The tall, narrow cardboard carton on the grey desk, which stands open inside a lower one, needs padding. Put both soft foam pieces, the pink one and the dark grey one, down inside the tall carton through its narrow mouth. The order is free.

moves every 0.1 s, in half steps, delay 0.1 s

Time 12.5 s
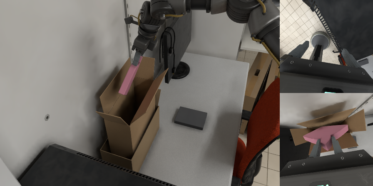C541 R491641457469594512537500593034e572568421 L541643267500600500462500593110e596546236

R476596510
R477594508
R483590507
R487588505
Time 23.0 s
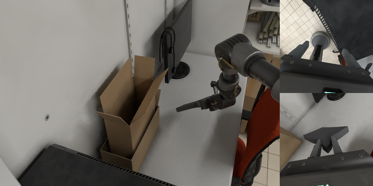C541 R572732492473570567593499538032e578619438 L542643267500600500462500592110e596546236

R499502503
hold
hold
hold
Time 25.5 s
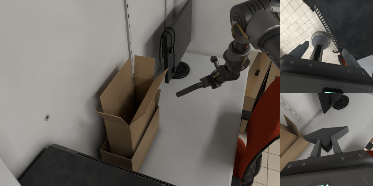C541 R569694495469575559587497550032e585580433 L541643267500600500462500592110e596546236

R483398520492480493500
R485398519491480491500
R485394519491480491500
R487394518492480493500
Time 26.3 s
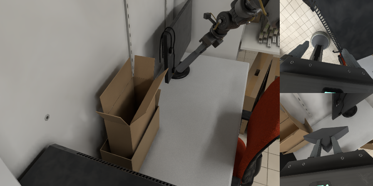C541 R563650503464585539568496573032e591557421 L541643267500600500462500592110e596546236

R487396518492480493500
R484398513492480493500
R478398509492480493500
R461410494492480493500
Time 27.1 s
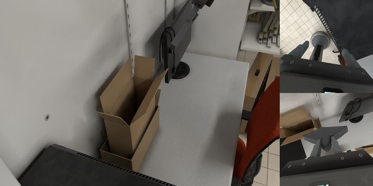C541 R548616502466592520546498589032e593556420 L542643268500600500462500592110e596546236

R415506429497494499500
R416508431497494499500
R417508433497494499500
R419508432496494497500
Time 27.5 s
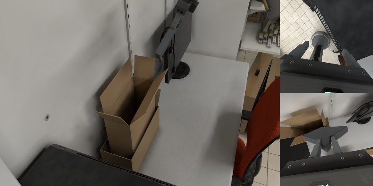C541 R530617487467593517543499590032e582551412 L541643267500600500462500592110e596546236

R417508433496494497500
R416518435499494498500
R418530443499494498500
R429550458497496499500e444528489
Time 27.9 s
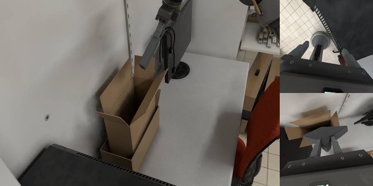C541 R512620474468594514539499592032e571550405 L541643267500600500462500592110e596546236

R437570474
R451586492498498501500
R463590506
R470590511
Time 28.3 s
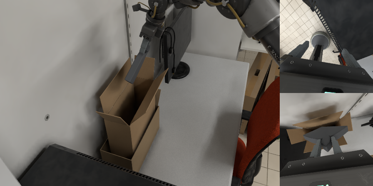C541 R498633467469594512537500593032e560558404 L541643267500600500462500592110e596546236

R473588509
R477586508
R479584507
R481586508
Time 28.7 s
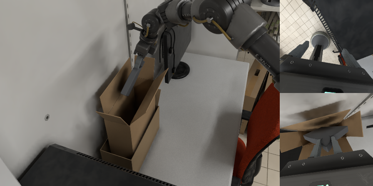C541 R491655470468594512536500593032e552573410 L541643267500600500462500592110e596546236

R481584508
R483582507
R485580506
R487574505
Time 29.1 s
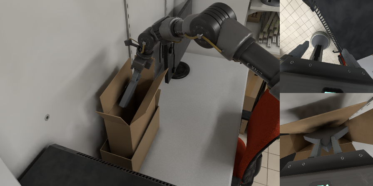C541 R488671471468594512536500593032e549583413 L541643267500600500462500592110e596546236

R489570506
R492566502
R494562501
R494554501
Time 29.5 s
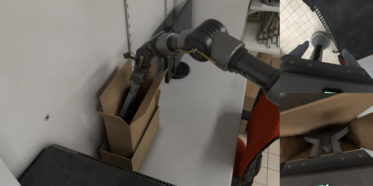C541 R485688472468594512536500593032e546599416 L541643267500600500462500592110e596546236

R495546503e503540510
R496528500e506520508
Re502508504
hold
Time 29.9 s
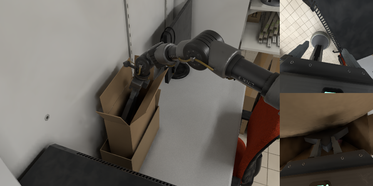C541 R484697473468594512537500593032e547605418 L541643267500600500462500592110e596546236

hold
hold
hold
R500500500500500500540
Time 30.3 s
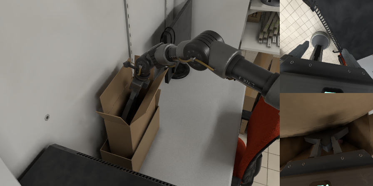C541 R484697472468594512536500593032e547605418 L541643267500600500462500592110e596546236

R500500500500500500540
R500498500500500500540
R502498499500500500540
R502498499500500500536
hold
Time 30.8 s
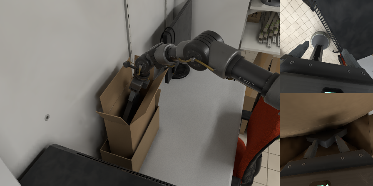C541 R484697473468594512536500593066e547605418 L541643267500600500462500592110e596546236

hold
hold
R502490499
R507468496e509462500
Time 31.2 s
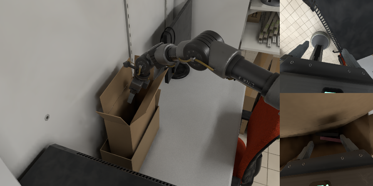C541 R484697473468594512536500593088e547605418 L541643267500600500462500592110e596546236

R512442493e516434496
R519416488
R527400488502500499500
R534392487
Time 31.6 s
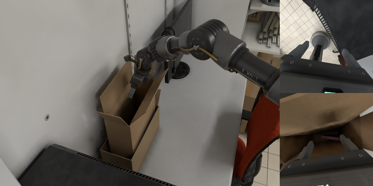C541 R486686472468594512536500593088e549593417 L541643267500600500462500592110e596546236

R540394486
R542396485
R541400483
R541402483
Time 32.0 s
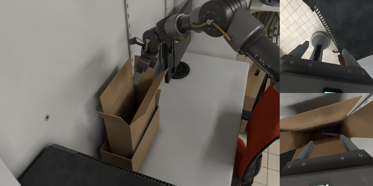C541 R495661468468594513536500593088e558567411 L541643267500600500462500592110e596546236

R537410485e531434468
R530426489
R519450490
R509478495
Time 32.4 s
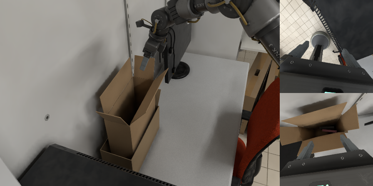C541 R502643465468594513537500593088e564555405 L542643267500600500462500593110e596546236

R502494499
hold
hold
hold
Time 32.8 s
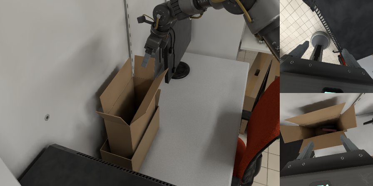C541 R503642465468594513536500593088e564555405 L541643267500600500462500592110e596546236

hold
hold
hold
hold
